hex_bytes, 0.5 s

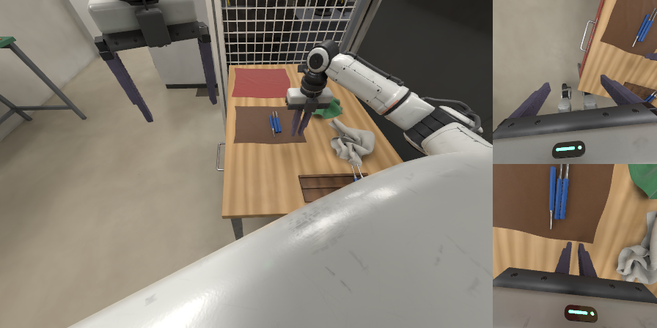R 192 439 464, 0 100 1, 100 0 4, 17. L -139 214 308, 0 100 0, 90 0 44, 128. Base. Head -26 54. Camera 1361, 0 81 58, 100 0 0

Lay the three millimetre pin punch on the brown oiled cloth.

392B177CE7F68D4851DE3800800800800800800000800800800800800
